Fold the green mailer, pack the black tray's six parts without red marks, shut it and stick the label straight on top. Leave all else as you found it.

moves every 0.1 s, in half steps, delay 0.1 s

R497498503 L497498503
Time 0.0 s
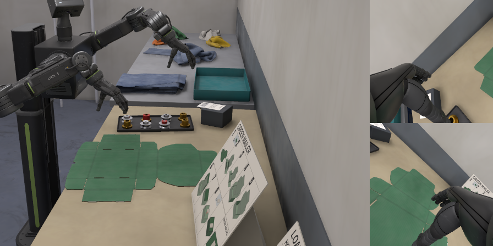C521 R437644651500600500600500492081t513490603i518589604m503589605r489590602l476588586e348632634 L497623727500600500400500508081t513510603i518411604m503410605r489410602l476412586e447587801

R497494503 L497494503
R498484501e500486500 L497486503e500488497
R500470503e500470500 L497470503e500472497
R500454503e500454500 L500454503e500456497
R497440503e503446500 L498440504e500446497
R497428503e506438498 L498428504e498440494
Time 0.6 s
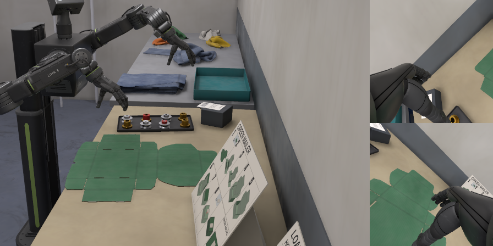C521 R437639651500600500600500492081t513490603i518589604m503589605r489590602l476588586e349626634 L497618727500600500400500508081t513510603i518411604m503410605r489410602l476412586e447580801

R497434503e504442499 L497434503e499442496
R498436501e504442499 L498436501e499444496
R498440501e502444499 L498442501e500446497
R498442501e502444499 L497442503e500446497
R497444503e500444500 L497444503e500446497
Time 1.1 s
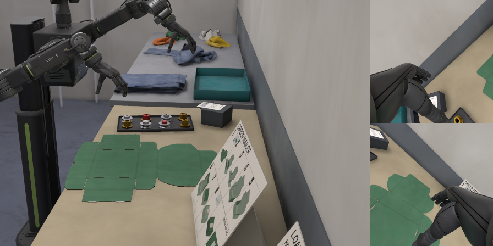C521 R437626651500600500600500492081t513490603i518589604m503589605r489590602l476588586e349614634 L497605727500600500400500508081t513510603i518411604m503410605r489410602l476412586e447569800

R497442503e500444500 L497442503e500446497
R498442504e500444500 L497442503e500446497
R498444504e500444500 L497446503e500446497
R498444504e500446500 L497446503e500446497
R498448501e500446500 L498448504e502446499
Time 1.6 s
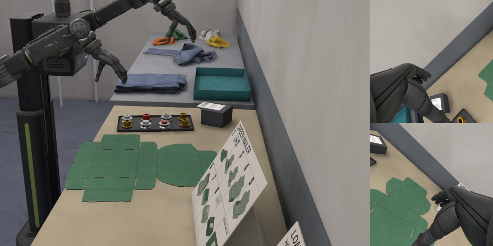C521 R437615651500600500600500492081t513490603i518589604m503589605r489590602l476588586e349603634 L497593727500600500400500508081t513510603i518411604m503410605r489410602l476412586e447557800

R498454501e494446502 L498454504e503448500
R497468503e494460502 L498468504e503462500
hold
hold
hold
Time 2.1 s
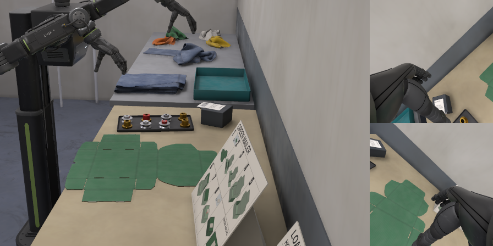C521 R437608651500600500600500492081t513490603i518589604m503589605r489590602l476588586e348596634 L497587727500600500400500508081t513510603i518411604m503410605r489410602l476412586e447550801

hold
hold
L497498503
B499497500
B497491501
B494484503
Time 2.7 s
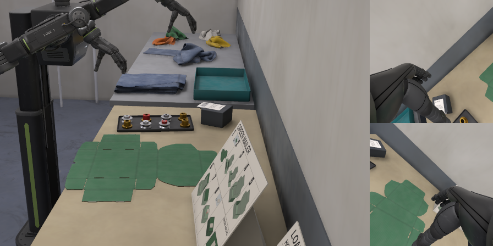C521 R437608650499600500600501492081t513490603i518589604m503589605r489590602l476588586e348596633 L497587726500600500400500508081t513510603i518411604m503410605r489410602l476412586e446550799

R496500495 B492477504
B490471504
B488465505
B486459507
B484454507
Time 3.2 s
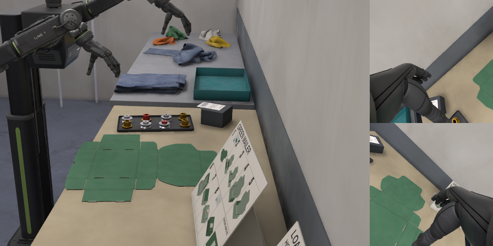C521 R432608635500600500600500494081t513490603i518589604m503589605r489590602l476588586e343596616 L490586712500600500400500506081t513510603i518411604m503410605r489410602l476412586e439550784

B483450508
B482446508
B480443509
B480441509
B480440509
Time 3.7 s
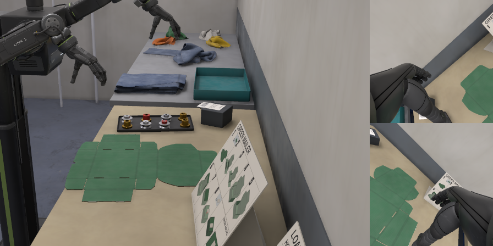C521 R423608608500600500600500497081t513490603i518589604m503589605r489590602l476588586e336596587 L480586687500600500400500503081t513510603i518411604m503410605r489410602l476412586e426550758

B479440509
B479441509
B480442509
B481444509
B482446508
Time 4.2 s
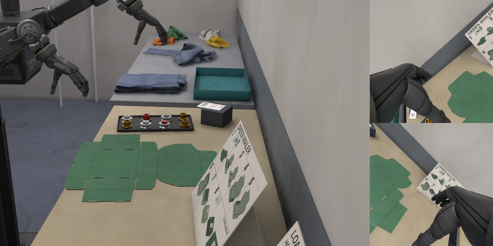C521 R415608579500600500600500501081t513490603i518589604m503589605r489590602l476588586e329596555 L469586660500600500400500499081t513510603i518411604m503410605r489410602l476412586e413550730

B483450507
B484455507
B486460506
B488465505
B490471505
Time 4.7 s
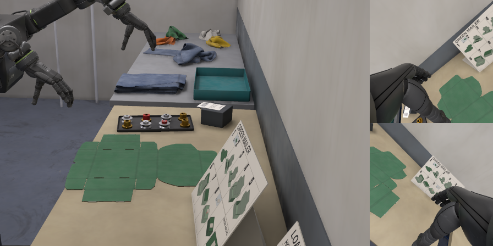C521 R410608558500600500600500503081t513490603i518589604m503589605r489590602l476588586e324596532 L461586640500600500400500497081t513510603i518411604m503410605r489410602l476412586e404550708

B492478504
B495484502
B497491501
hold
hold
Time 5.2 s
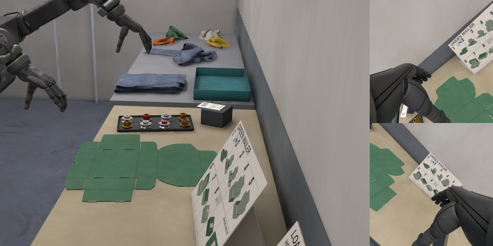C521 R408608551500600500600500504081t513490603i518589604m503589605r489590602l476588586e323595524 L459586633500600501400500496081t513510603i518411604m503410605r489410602l476412586e401550701

hold
hold
hold
L496498498
hold
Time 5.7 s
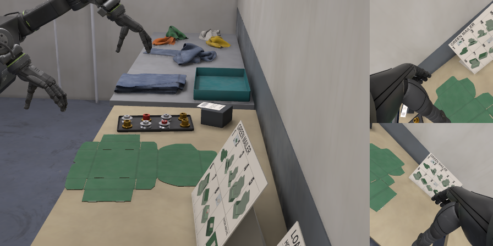C521 R408608551500600500600500504081t513490603i518589604m503589605r489590602l476588586e322596524 L459586634500600500400500496081t513510603i518411604m503410605r489410602l476412586e401550701

hold
hold
Li499500500m500504500r500501500
Li498500500m500524497r500515501l500505502
Li496500500m501545480r500540492l503528506
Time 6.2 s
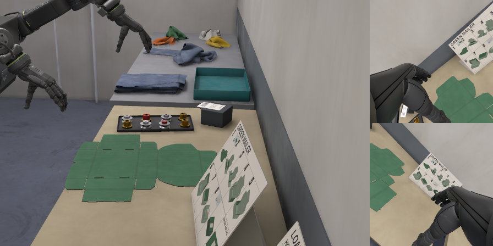C521 R408608551500600500600500504081t513490603i518589604m503589605r489590602l476588586e323596524 L459586634500600500400500496081t513510603i517411604m503418605r489414603l476413586e401550701

Li496500500m501544466r502553467l506550491
Lm501526463r502538454l506547467
Lm501509477r502515467l502526462
Ll501504474
Lm500501497l501499492
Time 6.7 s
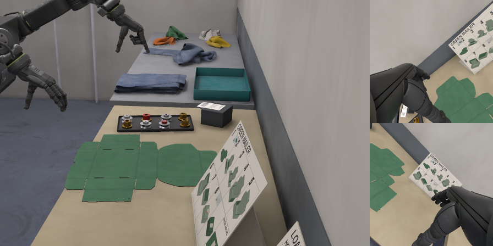C521 R408608551500600500600500504081t513490603i518589604m503589605r489590602l476588586e323596524 L459586634500600500400500496060t513511603i513412604m505463564r492467559l482468554e401550701

Lr500500496l500499496
Rt500498499i500503498m500501499 Lm500500499l500500498
Rt500491496i500510495m500507497r500504498l500501499
Rt500485491i500515491m500511494r500511494l499506496
Rt499483489i500517488m500517489r500514491l499511491
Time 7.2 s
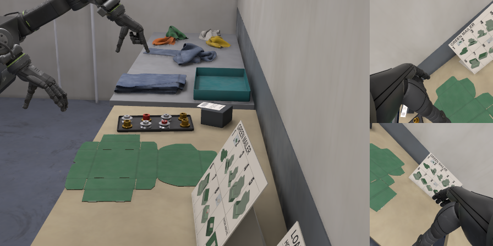C521 R408608551500600500600500504081t513481600i518598600m503596602r489594600l476588585e323596524 L459586634500600500400500496060t513511603i513412604m505463563r492467556l482467550e401550701

Rt498488490i500512490m500512491r500513490l499514488
Rm500509492l498512488
Rm500505496r500507494
Rt502499498l499505494
Rt502499499
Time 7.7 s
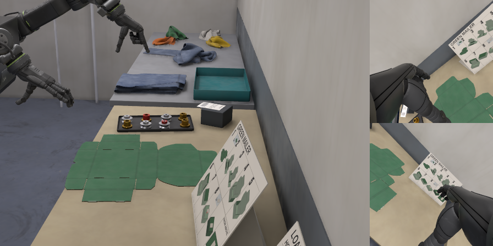C521 R408608551500600500600500504081t511470590i518610590m503610591r489610588l474604572e323596524 L459586634500600500400500496060t513511603i513412604m505463563r492467556l482467550e401550701

L498504504500502503500
Rr500501500 L502514512500510506500
L509532524499522514500
L518554540497536521500
L525578555493548526500
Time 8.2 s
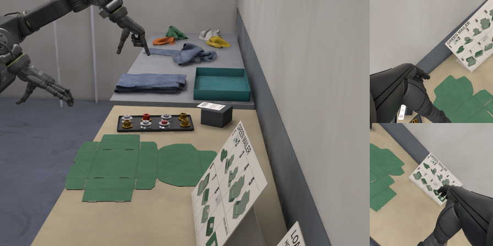C521 R408608551500600500600500504081t513469589i518610590m503611591r489611588l474606569e323596524 L461591636493600500400493506060t513511603i513412604m505463563r492467556l482467550e403554705

L531598571489560527500
L534618587482568523500
L535634604477574517500e511618603
L534648621473572505500e501624607
L530658635471568493500e483632614
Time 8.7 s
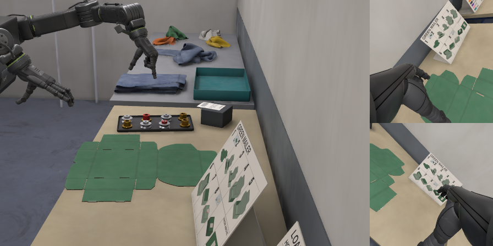C521 R409608551500600500600500504081t513469589i518610590m503611591r489611588l474606569e322596524 L467615654477597496416482552060t513511603i513412604m505463563r492467556l482467550e407575723

L523666645472560482500e468630611
Re500496500 L515666655477550472500e453626605
L506662657483540467500e444612595
L497648654490530464500e436596585
L489632642496522464500e436580573
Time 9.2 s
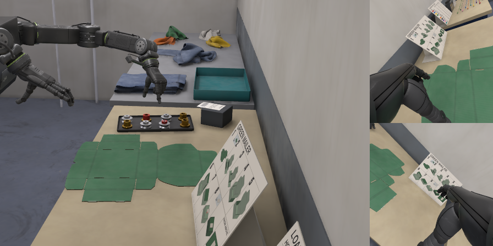C521 R408608551500600500600500504081t513469589i518610590m503611591r489611588l474606569e322596524 L471648683491599487439505579060t513511603i513412604m505463563r492467556l482467550e398599745

L485608625501516467500e444560558
L484584599504510473500
L487554568504506483500
L491530539502504490500
L494512518502502496500
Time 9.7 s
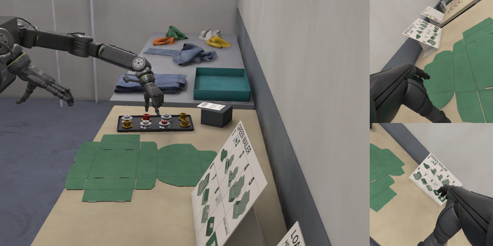C521 R408608551500600500600500504081t513469589i518610590m503611591r489611588l474606569e322596524 L469665702507599488447514583060t513511603i513412604m505463563r492467556l482467550e388608754

hold
L498498501
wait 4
L496498501
hold
hold
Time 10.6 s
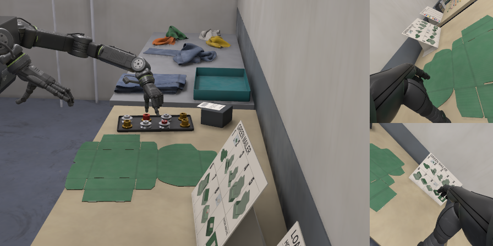C521 R408608551500600500600500504081t513469589i518610590m503611591r489611588l474606569e322596524 L469665703507599488447514584060t513511603i513412604m505463563r492467556l482467550e388608754

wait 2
R497500500
R497502500503500500500
R500508500
R502514499507498502500e500516500
R504524499510496502500e504524502
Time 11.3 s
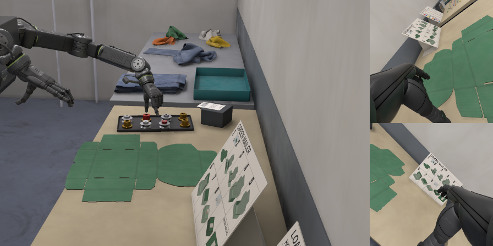C521 R409609551499600501600501504081t513469589i518610590m503611591r489611588l474606569e322596524 L469665703507599488447514584060t513511603i513412604m505463563r492467556l482467550e388609754

R507530499514494501500e507534505 L498498501
R511538501516492500500e505538506
R514546504520490499500e508546509
R518554509523488499500e511550509
R523562518526486499500e515554511
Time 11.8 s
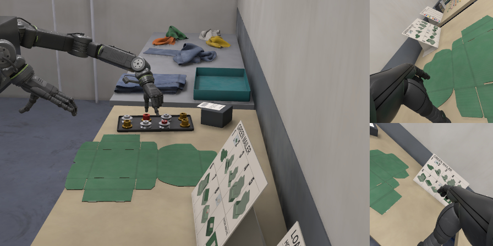C521 R411616552498599512600501509081t513469589i518610590m503611591r489611588l474606569e323605526 L469665703507599488447514584060t513511603i513412604m505463563r492467556l482467550e388608754

R529568528527484498500e523562515
R535572541530480498500e533566517
R542576556530476495500e542572522
R548576572532472494500e552572524
R553576591530468493500e563572528
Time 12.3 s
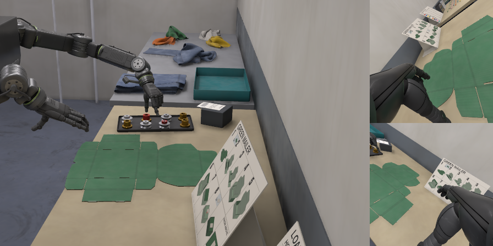C521 R418631559495595531597497523081t513469589i518610590m503611591r489611588l474606569e330618529 L469665703507599488447514584060t513511603i513412604m505463563r492467556l482467550e388608754

R559572610529464491500e574570532
R560568627528462490500e585564536
R560560643525458487500e594556541
R558554655521456485500e601546543
R553546665516452484500e610534546
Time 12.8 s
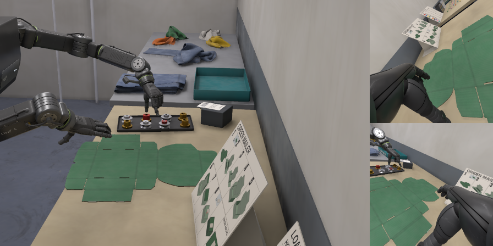C521 R430645583489587547587485546081t513469589i518610590m503611591r489611588l474606569e347630536 L469665703507599488447514584060t513511603i513412604m505463563r492467556l482467550e388608754

R545540669510450484500e614522548
R537534668503450482500e615508550
R529532661499450480500e614494548
R520530651493452480500e612480547
R513530633488454479500e608468545
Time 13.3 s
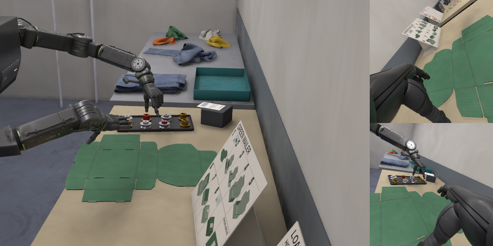C521 R439654617481587546564475573081t513469589i518610590m503611591r489611588l474606569e370632546 L469665703507599488447514584060t513511603i513412604m505463563r492467556l482467550e388608754

R510530614483456477500e601458543
R508532593479458476500e593450542
R509534573477462475500e585444538
R510534552472466476500e575442536
R513532534472470476500e567440533
